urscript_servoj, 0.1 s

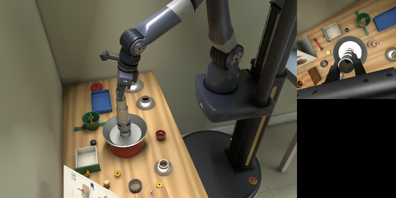R joints -23 28 82 -9 56 -147, 541 169 301, 29 -2 -96, -10 -100 -1, 31. Torso joints 524. Camera 533 939 942, -10 -74 -66, -99 15 -3
servoj([-0.3962, 0.4836, 1.4271, -0.1633, 0.9704, -2.5716])
rq_move(184)
set_torso([0.524])

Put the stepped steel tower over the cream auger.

servoj([-0.3964, 0.5074, 1.4569, -0.1691, 0.9185, -2.5614])
rq_move(255)
